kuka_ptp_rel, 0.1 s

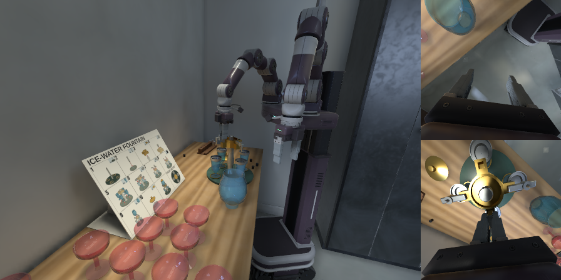R joints -39 42 24 68 0 45 18, 438 120 234, 1 1 -100, -36 93 1, 11. L joints 50 15 33 109 0 22 60, 269 436 242, 1 1 -100, -94 -34 -1, 73. Torso joints 846. Base. Camera 622 1030 507, -12 -95 -30, -99 12 1

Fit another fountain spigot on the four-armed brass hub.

R: PTP_REL {A1 0.06, A2 0.64, A3 0.19, A4 -0.28, A5 0.00, A6 -0.56, A7 -0.06}
R: GRIP(0.2)
